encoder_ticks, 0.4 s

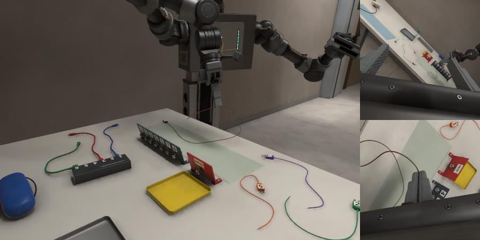R joints 118 34 -123 116 -59 -12 100, 571 -247 158, 43 1 -90, 84 -37 40, 1. L joints 20 52 11 122 -53 7 -78, 534 303 306, 65 -76 -7, -66 -61 44, 110. Torso joints 687. Base. Camera 1215 -590 363, -89 30 -34, 32 95 0
3388,2432,644,3370,1374,1916,3186,1,2280,2643,2176,3433,1442,2133,1160,110,687,0,0,2048

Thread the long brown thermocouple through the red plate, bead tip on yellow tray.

3347,2434,624,3332,1450,1899,2874,0,2281,2643,2175,3433,1442,2133,1160,110,687,0,0,2048
